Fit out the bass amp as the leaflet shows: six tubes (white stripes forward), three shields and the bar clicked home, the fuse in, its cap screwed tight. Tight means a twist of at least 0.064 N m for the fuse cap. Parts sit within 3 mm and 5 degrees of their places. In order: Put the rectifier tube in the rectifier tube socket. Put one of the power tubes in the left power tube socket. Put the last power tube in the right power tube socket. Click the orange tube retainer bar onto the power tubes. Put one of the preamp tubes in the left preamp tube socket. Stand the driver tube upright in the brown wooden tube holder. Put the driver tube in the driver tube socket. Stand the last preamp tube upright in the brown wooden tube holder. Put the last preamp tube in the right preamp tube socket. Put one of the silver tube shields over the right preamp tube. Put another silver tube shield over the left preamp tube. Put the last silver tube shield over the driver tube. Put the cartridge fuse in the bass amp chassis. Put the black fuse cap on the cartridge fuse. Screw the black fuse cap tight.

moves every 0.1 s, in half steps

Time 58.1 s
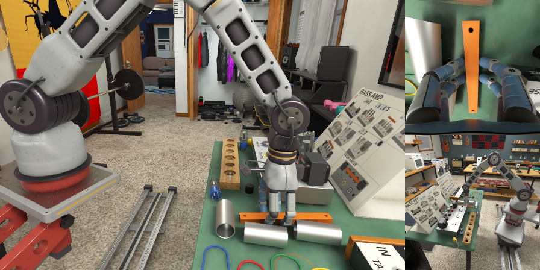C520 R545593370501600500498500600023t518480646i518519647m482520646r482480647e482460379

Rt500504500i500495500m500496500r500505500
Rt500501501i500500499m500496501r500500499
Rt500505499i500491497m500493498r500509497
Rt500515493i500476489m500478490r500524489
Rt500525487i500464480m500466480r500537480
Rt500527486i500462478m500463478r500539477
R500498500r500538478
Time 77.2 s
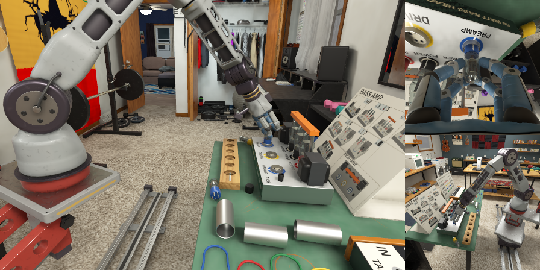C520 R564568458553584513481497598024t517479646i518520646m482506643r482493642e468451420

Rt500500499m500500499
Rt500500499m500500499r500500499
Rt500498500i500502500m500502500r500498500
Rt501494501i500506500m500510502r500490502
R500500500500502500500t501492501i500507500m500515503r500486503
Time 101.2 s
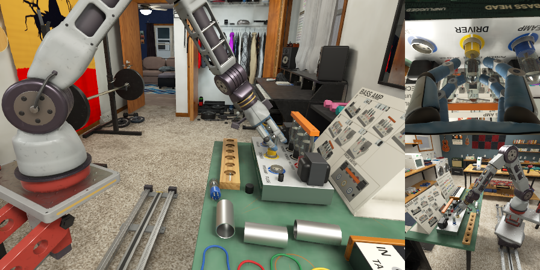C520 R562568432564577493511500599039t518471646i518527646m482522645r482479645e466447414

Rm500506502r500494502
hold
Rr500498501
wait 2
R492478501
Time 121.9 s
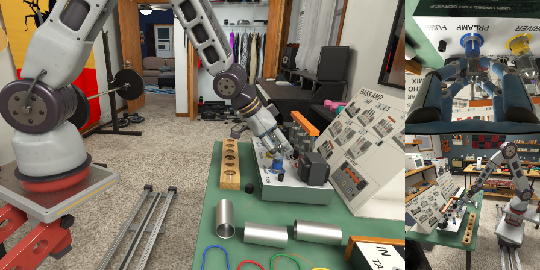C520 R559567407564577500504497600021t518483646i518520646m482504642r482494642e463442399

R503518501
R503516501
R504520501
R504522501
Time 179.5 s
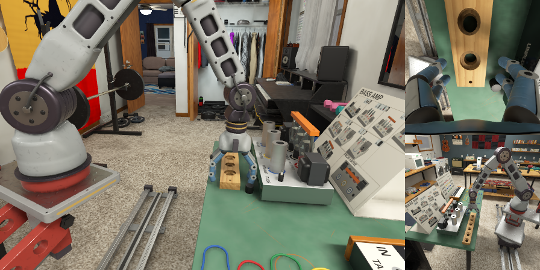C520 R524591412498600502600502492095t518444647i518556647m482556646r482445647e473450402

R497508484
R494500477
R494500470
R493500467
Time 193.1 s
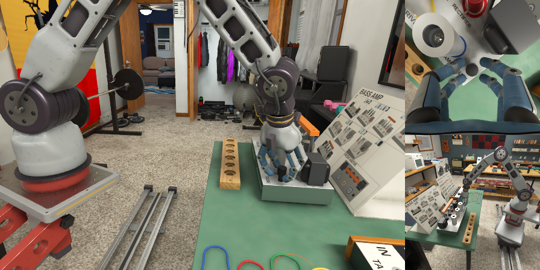C520 R554573392521595521572500430025t519479646i518521646m482521646r482479647e472449384

R468500494t500499500
R473500477
R481500470
R498500469i500492499
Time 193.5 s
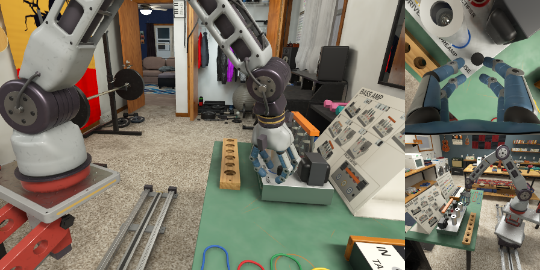C520 R549573389521595521572499430030t519479647i518525647m482521646r482479647e469447383

R516500473i500494499
R530502488i500498500
R532502506i500501500
R527500523
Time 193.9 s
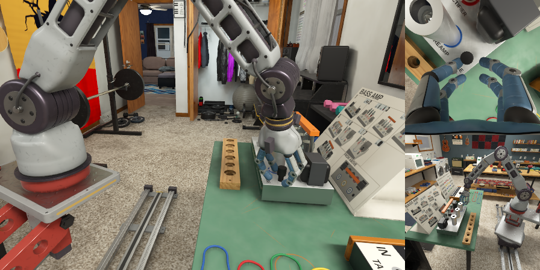C520 R553573386521595522572500431030t518474647i518520646m482521646r482479647e471449381

R521500529
R502502531t500507499
R484500527
R470498512t500501500
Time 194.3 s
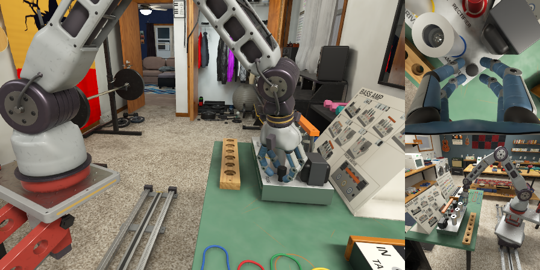C520 R554573392521595521572500430026t518480647i518522646m482521646r482479647e472449384

R468500494t500499500
R473500477
R481502469i500494499
R498502469i500492498
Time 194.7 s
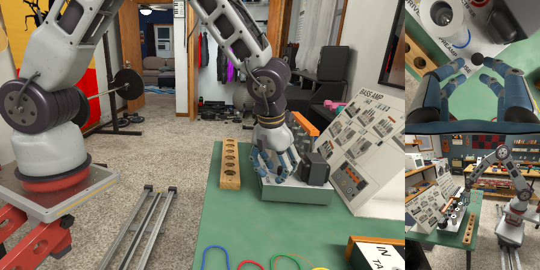C520 R549573388521595521572499430030t518479647i518525647m482521646r482479647e469447383

R516500473i500494499
R530500488i500499500
R532500506
R527500523i500501500
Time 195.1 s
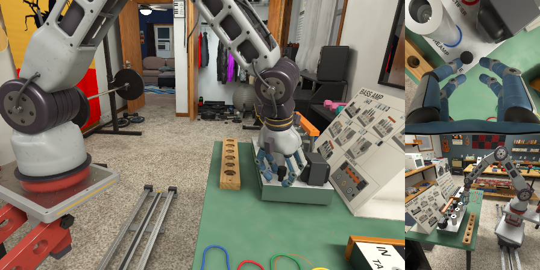C520 R553573386521595522572500431030t518475647i518520646m482521646r482479647e471449381

R521500529i500501500
R502502531t501507499
R484500527t500505499
R470500512t500501500
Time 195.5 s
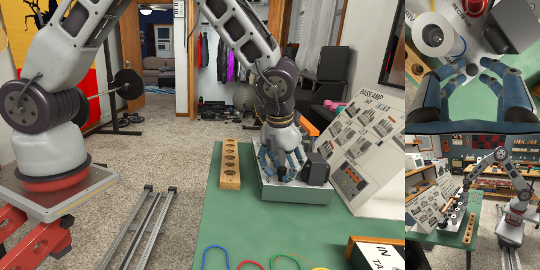C520 R554573392521595521572500430025t519480647i518521646m482521646r482479647e472449384

R468500494t500499500
R473500477
R481500470
R498502469i500492498
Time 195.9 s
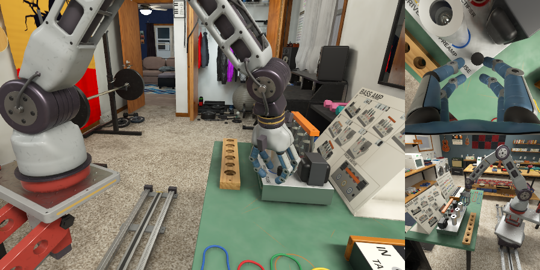C520 R549573388521595521572499430030t519479647i518525647m482521646r482479647e469447383

R516500473i500494499
R530500488i500498500
R532500506i500501500
R527502523
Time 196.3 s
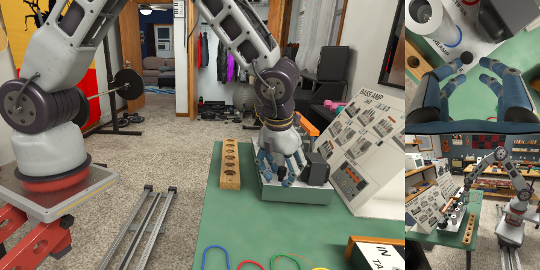C520 R553573386521595522572500431030t518474647i518520646m482521646r482479647e471449381

R521500529i500501500
R502500531t500507499
R484500527t500505499
R470500512t500501500
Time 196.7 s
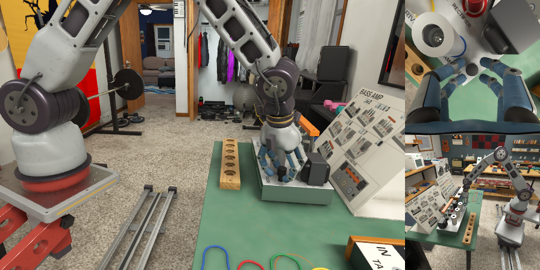C520 R554573392521595521572500430025t518480647i518521646m482521646r482479647e472449384

R468500494t500499500
R473500477
R479502471
R487500481i500492498
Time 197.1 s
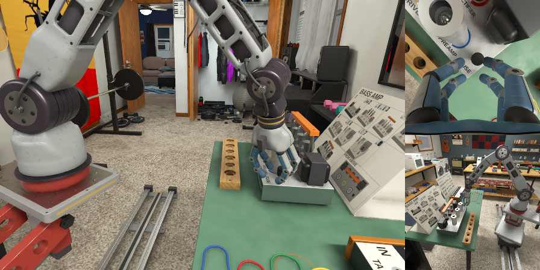C520 R549574389521595521572499430030t518479647i518525647m482521646r482479647e469447383

R496498493i500493499
R499500498i500498500
hold
hold
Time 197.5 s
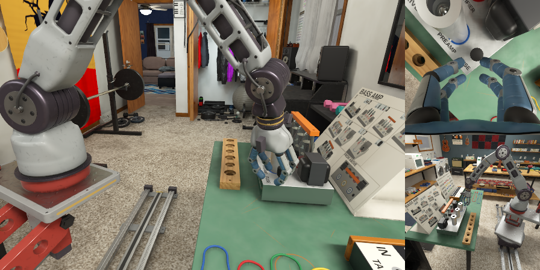C520 R548574388521595521572500430026t518479647i518521647m482521646r482479647e469447382

hold
R511500488i500501500
R523500480i500501500
R531500485i500501500
R532502506i500499500
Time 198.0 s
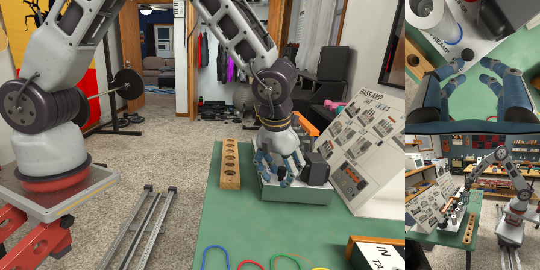C520 R551573385521595521572500430028t518478647i518522647m482521646r482479647e471448381

R527502523i500499500
R523500530
R503500528t501508498
R483500525
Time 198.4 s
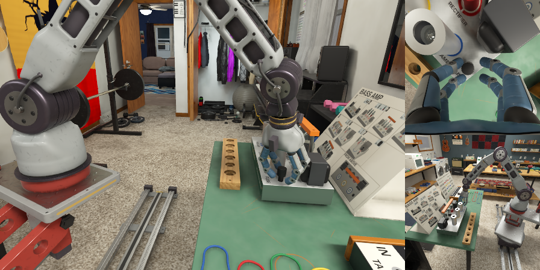C520 R555574390521595521572500431027t519478647i518521647m482521646r482479647e473450383

R470500512t500502500
R467502497t500499500
R473500477
R479500471t500499500
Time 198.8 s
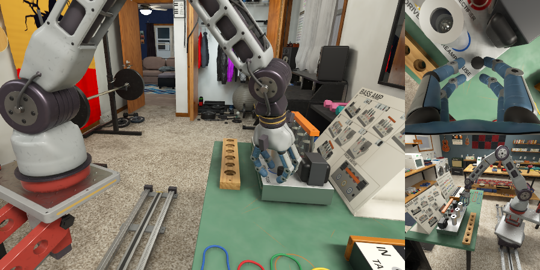C520 R550574390522595521572499430031t519479646i518527648m482521646r482479647e470447383

R498500469i500494498
R518500473i500496499
R530502488i500499500
R532502506
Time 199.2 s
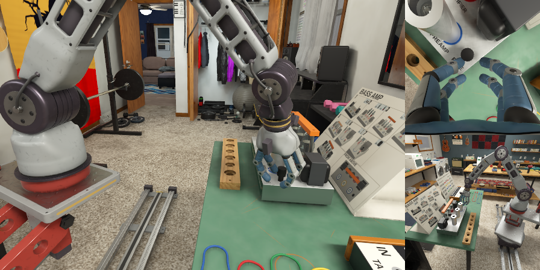C520 R551574385521595521572500430027t519478646i518521646m482521646r482479647e471448381

R527500523i500501500
R523500530
R504500530t500508499
R484500527t500506499
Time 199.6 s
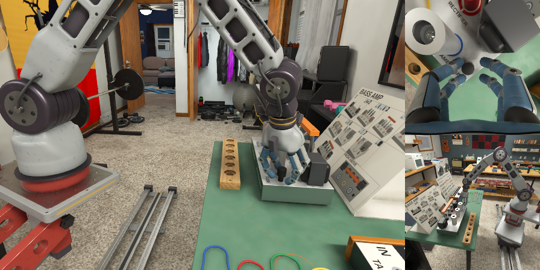C520 R555574390521595521572500431027t519478647i518522646m482521646r482479647e473450383

R470500512t500501500
R466500495
R473500477
R481500470t500499500i500495499
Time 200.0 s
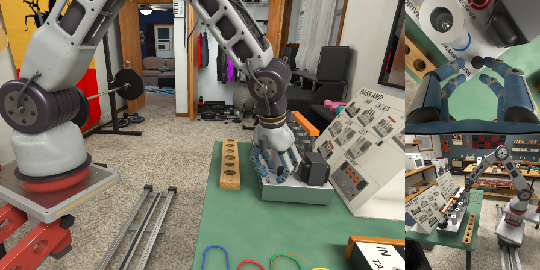C520 R549574390522595521572499430031t519479647i518527648m482521646r482479647e470447383

R500502468i500493499
R516500473
R530500488i500499500
R532500506
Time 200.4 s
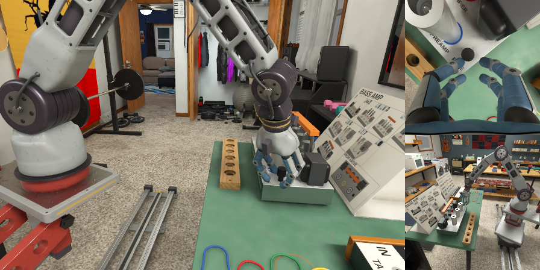C520 R551574385521595521572500430026t518478647i518520647m482521646r482479647e471448381

R529500522i500501500
R521500531
R502500531t500508498
R484500527t500506499
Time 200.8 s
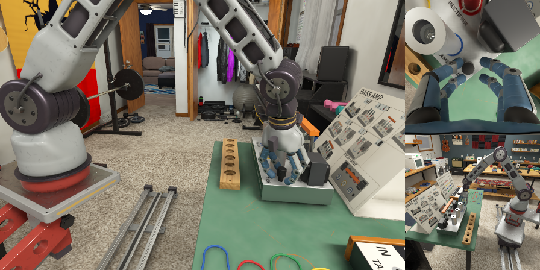C520 R555574390521595521572500431027t518478647i518521647m482521646r482479647e473450383

R472500512t500502500
R468500494t500499500
R473500477
R479500471
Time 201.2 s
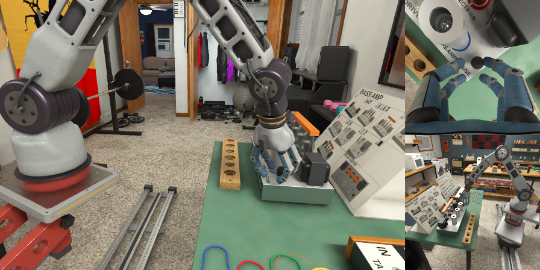C520 R550574390522595521572499430031t518479646i518527648m482521646r482479647e470447383

R498502469i500494498
R518500473i500496499
R530502488i500499500
R532500506
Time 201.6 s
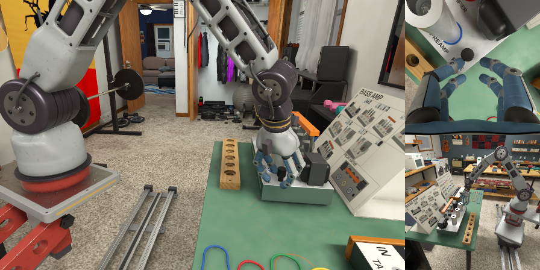C520 R551574385521595521572500430027t518478646i518521646m482521646r482479647e471449381

R527500523
R523500530
R504500530t501508499
R484500527t501506499
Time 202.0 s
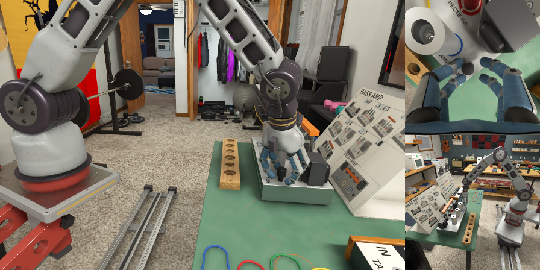C520 R555574390521595521572500431027t518478647i518521647m482521646r482479647e473450383

R470500512t500502500
R466500495t500499500
R473498477
R479500471
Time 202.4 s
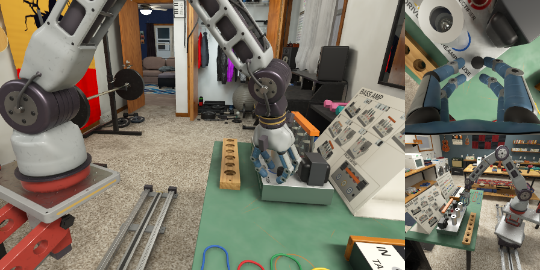C520 R550574390522595521572499430032t519479646i518527648m482521646r482479647e470447383

R498502469i500493498
R518500473
R531500487i500499500
R532500506
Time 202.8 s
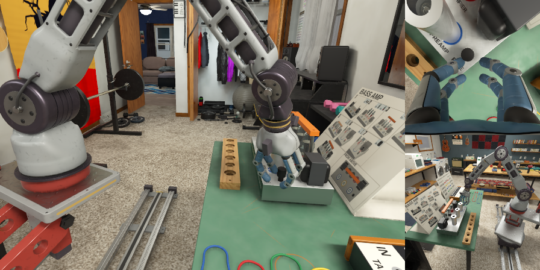C520 R551574385521595521572500430027t519477647i518521646m482521646r482479647e471449381

R527500523t500501500
R525500529
R516500522t501508499
R507500508
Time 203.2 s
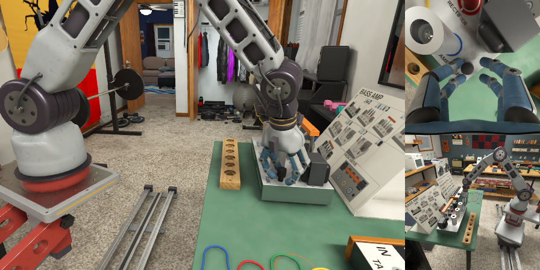C520 R555574389521595521572500431028t518477647i518521647m482521646r482479647e473450383

Rt500504499
hold
hold
R493500504500496500500
R487500506500490500500t500502499
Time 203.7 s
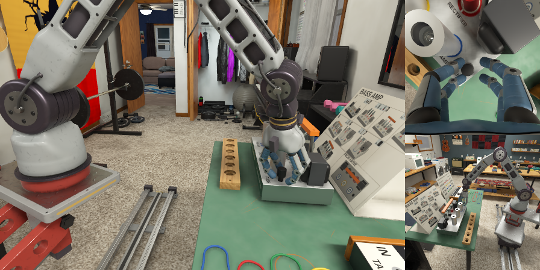C520 R555574390521595521572500431025t519480647i518521647m482521646r482479647e473450383

R487500500500480500500
R493500492500474500500t500499500
R496502489500468500500t500498501
R498502488500466500500t500498501
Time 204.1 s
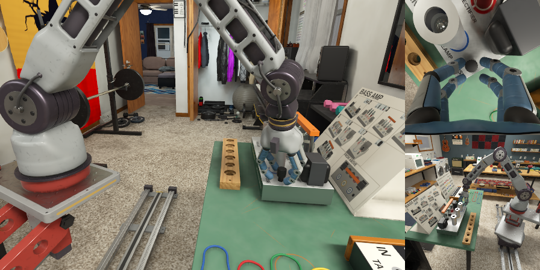C520 R553574389517595524583499444025t519480646i518521647m482521646r482479647e473451382

R499500492500468500500
R502500495500472500500
R504500499500478500500
R503502497500484500500
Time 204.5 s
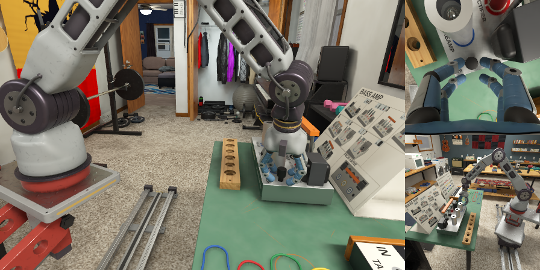C520 R554574388512595527592499462026t519479647i518521647m482521646r482479647e475452380

R502500499500492500500
hold
hold
Rt500502500i500498500m500499500r500502500
Rt500506500i500495500m500495500r500505500
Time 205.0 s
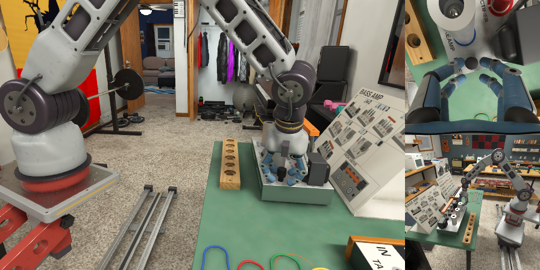C520 R554574388511595527594499465025t519479647i518521647m482521646r482479647e476453380

Ri500495500r500505500
Rt500501500i500495500m500495500r500505500
Ri500499500m500495500r500505500
Rt500500499m500495500r500505500
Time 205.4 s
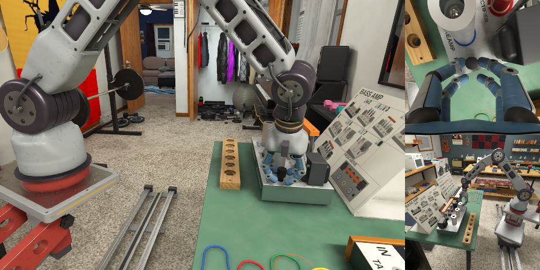C520 R554574388511595528594499465020t519481647i518517647m482515647r482485647e476453380

R500500500m500495500r500505500
Rm500495500r500505500
Rm500495500r500505500
Rm500495500r500506500
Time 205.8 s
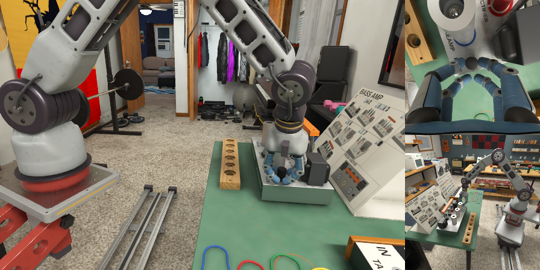C520 R554574388511595527594499465020t519481647i518517647m482509647r482491647e476453380

Rm500495500
Rt500507498i500490497m500493497r500508496
Rt500513495i500481492m500484491r500516490
Rt500518492i500474488m500477486r500523486
Ri500476488m500478487
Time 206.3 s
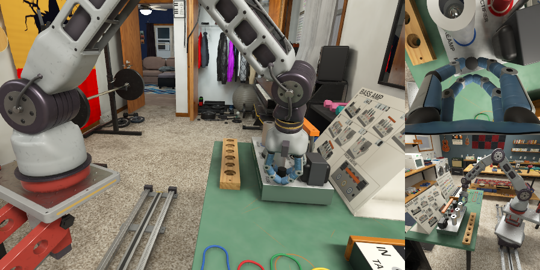C520 R554574388511595527594499465016t519483646i518515646m482505646r482495645e476453380

R498498501500508500500t500517493i500475489
R496498501500516500500
R494498502500526500500
R494500502500532500500
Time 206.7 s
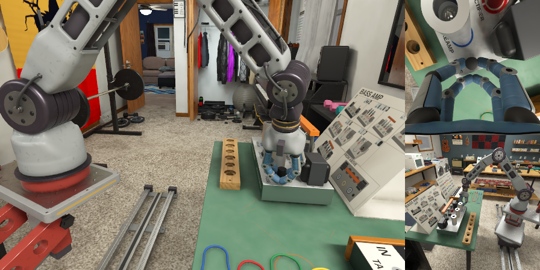C520 R553574388515596526588499453016t518483646i518515647m482505645r482495645e475452381

R493500504500536500500
R493498504500538500500
R493498504500538500500
R495500504500538500500
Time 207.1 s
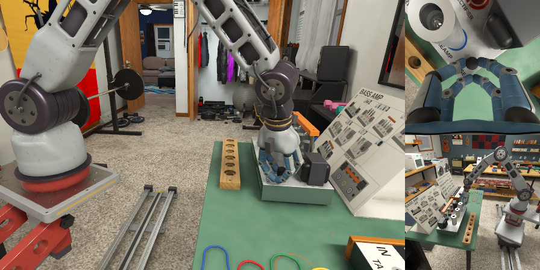C520 R552574389521595521573499432016t518483646i518515647m482505645r482495645e472449383

R496500506500538500500
R496500506500538500500
R496500506500538500500
R495500504500534500500i500474487
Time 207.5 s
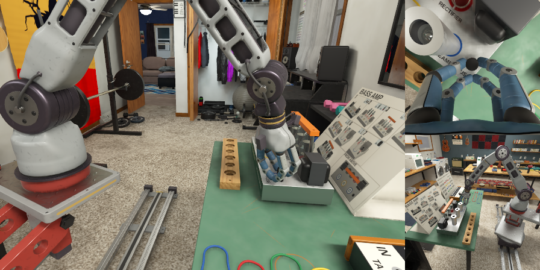C520 R552574390526595515553499416015t518484646i518515647m482505645r482495645e470447385

R495500504500526500500
R494500502500520500500
hold
hold
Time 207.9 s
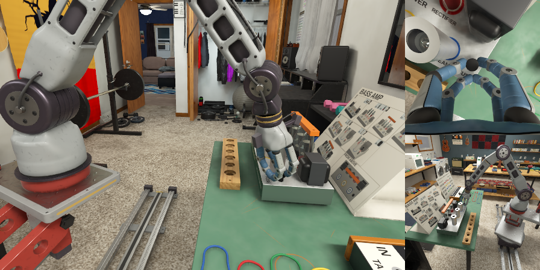C520 R552574390528595513544499410015t518484646i518515647m482505645r482495645e469446386

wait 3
R496500499501508502500
R494500500501514502500
R494500502500520500500i499475487
R494500502500522500500i499475487
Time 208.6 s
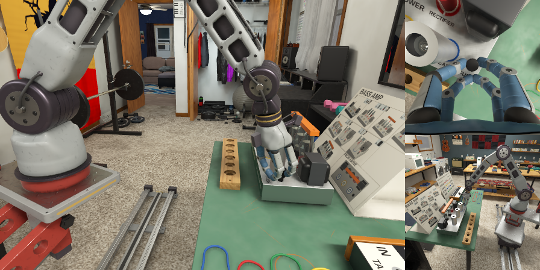C520 R552574391528595511537499407015t518484646i518515647m482505645r482495645e469446387

R494500502500518500500i499474487
R492500501501514502500i498475487
Ri498475488
Ri498475487
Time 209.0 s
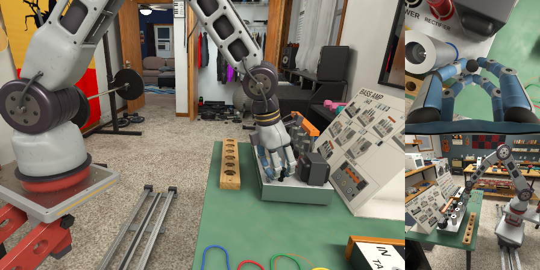C520 R552574391529595508528500404014t518485646i518515647m482505645r482495645e468446388

Ri498475487
Ri498475487
Rt501514494i498475487
Ri498475487
Ri498475487
Ri498475487
Ri498475487
Rt500507498i499487495m500489495r500512495
Rt499500500i500499500m500499500r500501500
Rt500499500i500501500m500501500r500499500
R493500498
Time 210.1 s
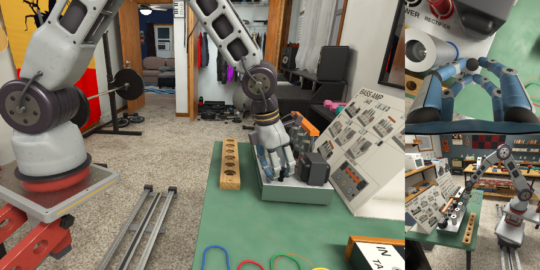C520 R551574391529595508527500404019t518482646i518518648m482507646r482493646e468446388

Rt500500499i500499499m500500499r500500499
R497500499500500500500t500499499i500500499m500501499r500499499
Rt500496500i500503499m500504500r500496500
Rt500491500i500507499m500512500r500488500
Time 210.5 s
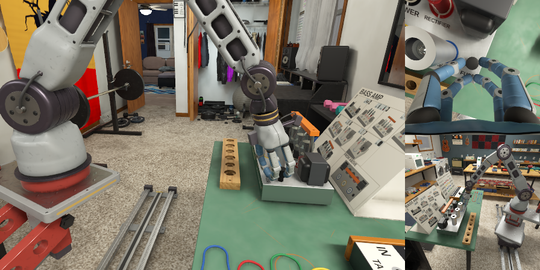C520 R551574391529595508527500404024t519479646i518520647m482510646r482491646e468446388

Rt500491501i500508500m500515501r500484501
Rt500495500i500504500m500512501
Rt500500501
Rt500502500m500503500
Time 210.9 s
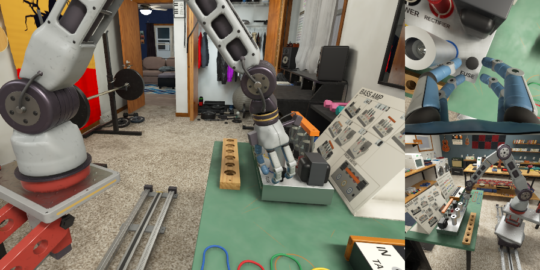C520 R551574391529595508527500404035t519474647i518525647m482523647r482476647e468446388

Rt500503500m500502500
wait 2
R492482496
R480462492
R464444489500500494500
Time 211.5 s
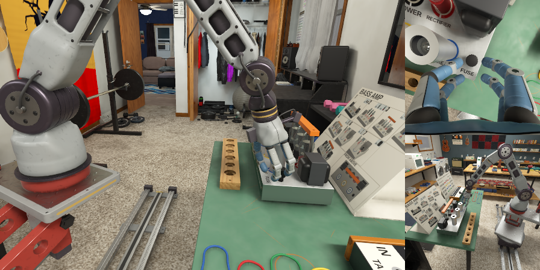C520 R549571390529595508527500404033t519476647i518525647m482524647r482476647e465443388

R454436490499500490500t500498500i500501500m500502500r500498500
R439430494498502482500t500495500i500505500m500505500r500494500
R429428497498502475500t500491500i500508500m500509500r500491500
R422428499498500475500t500490500i500510500m500511500r500489500
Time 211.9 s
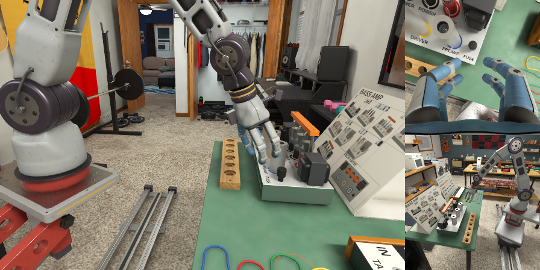C520 R538557389541591507526496404042t519470647i518529647m482529647r482471647e446433388

R422430501497500480500t500492500i500509500m500509500r500491500
R424436501496502489500t500495500
R432442500
R449454499
